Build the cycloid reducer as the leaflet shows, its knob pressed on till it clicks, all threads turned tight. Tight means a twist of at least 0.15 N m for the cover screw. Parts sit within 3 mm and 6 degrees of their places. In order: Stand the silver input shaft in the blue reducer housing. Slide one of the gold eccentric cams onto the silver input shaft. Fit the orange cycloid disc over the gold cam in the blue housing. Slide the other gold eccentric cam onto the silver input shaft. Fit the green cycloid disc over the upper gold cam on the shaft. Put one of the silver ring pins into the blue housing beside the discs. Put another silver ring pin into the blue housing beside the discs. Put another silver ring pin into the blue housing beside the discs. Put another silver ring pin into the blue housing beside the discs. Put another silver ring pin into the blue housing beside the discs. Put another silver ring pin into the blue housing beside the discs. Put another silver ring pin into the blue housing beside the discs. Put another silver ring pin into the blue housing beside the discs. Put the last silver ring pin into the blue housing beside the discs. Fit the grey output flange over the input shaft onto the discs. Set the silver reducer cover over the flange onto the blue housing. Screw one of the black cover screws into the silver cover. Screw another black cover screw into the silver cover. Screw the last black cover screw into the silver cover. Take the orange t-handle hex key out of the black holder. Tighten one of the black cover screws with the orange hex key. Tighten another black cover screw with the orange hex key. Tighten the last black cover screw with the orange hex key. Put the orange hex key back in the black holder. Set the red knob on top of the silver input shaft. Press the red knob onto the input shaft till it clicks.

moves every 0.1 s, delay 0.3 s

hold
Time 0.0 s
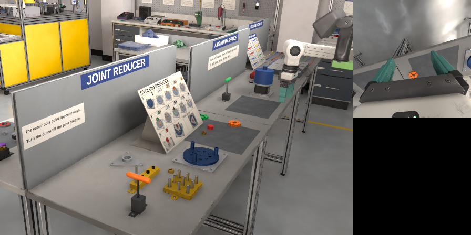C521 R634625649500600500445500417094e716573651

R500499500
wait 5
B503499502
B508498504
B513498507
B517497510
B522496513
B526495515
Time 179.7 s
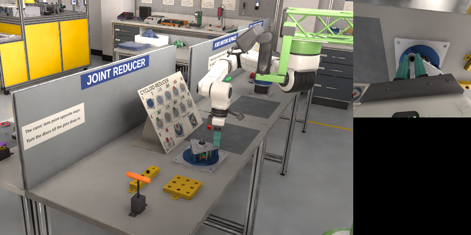C521 R551660592500600500491500400017e577581667

R501499500501460500500
R500500500501481500500
hold
hold
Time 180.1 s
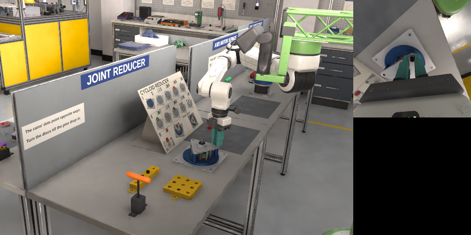C521 R551660592500600500571500429017e575575666

hold
hold
hold
hold
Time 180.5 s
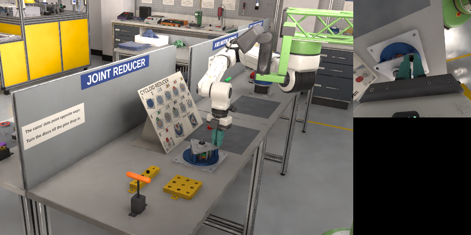C521 R552661592500600500582500442012e574574666

R500499500500525500500
R500500500500549500500e505514505
R500500500500561500500
R500500500500562500500
R500500500500563500500
R500500500500563501500
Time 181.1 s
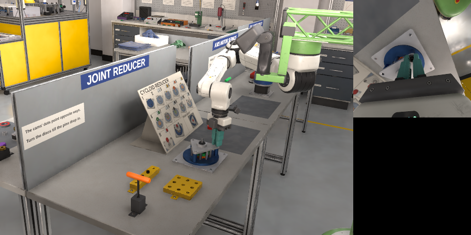C521 R552661592500600500558500419012e575576666

R500500500500563501500e506516504
R500500500500563500500
R500500500500563500500
R500500500500563500500e506519502
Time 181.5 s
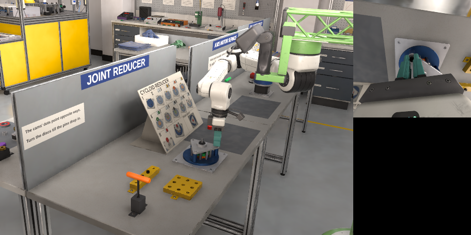C521 R552661592500600500473500404012e577582667

R500500500500563500500
R500500500500563500500
R500500500500562500500e506520500
R500500500500562501500
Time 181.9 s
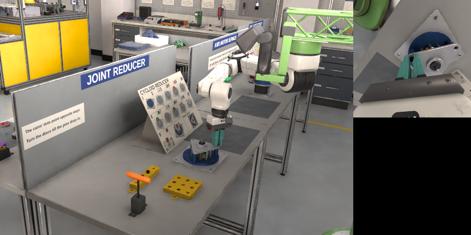C521 R552661592500600500408500461012e579589668

R500500500500563500500
R500500500500563500500e506522498
R500500500500563500500
R500500500500563500500
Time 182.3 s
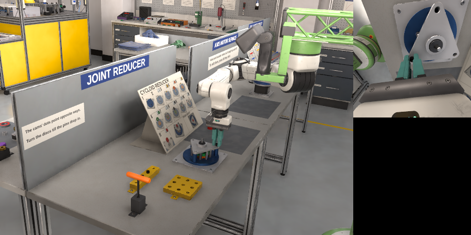C521 R552661592500600500412500547012e581597668

R500500500500563500500e507524495
R500500500500562500500
R500500500500562500500
R500500500500563500500e506526492
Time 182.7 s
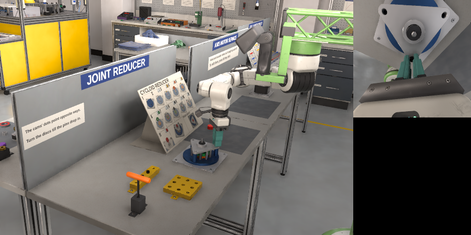C521 R552661592500600500482500598012e584606667

R500500500500563500500
R500500500500563500500
R500500500500563500500e507528488
R500500500500559500510
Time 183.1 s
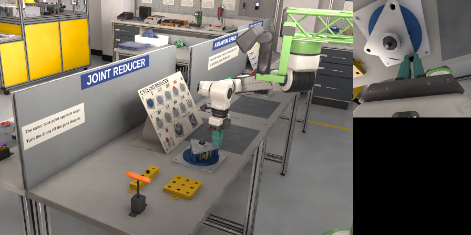C521 R552661592500600500565500576012e587616665

R500500500500538500506
hold
hold
R500500499500496500500
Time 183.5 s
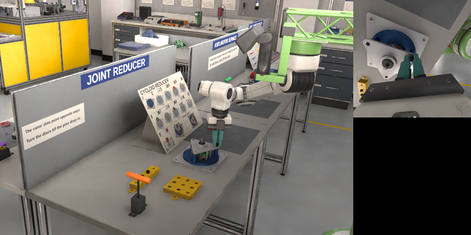C521 R552661592500600500600500498012e589628660

R500499500500475500500
R500499500500452500500
R500499500500440500500e494474511
R500500500500438500500
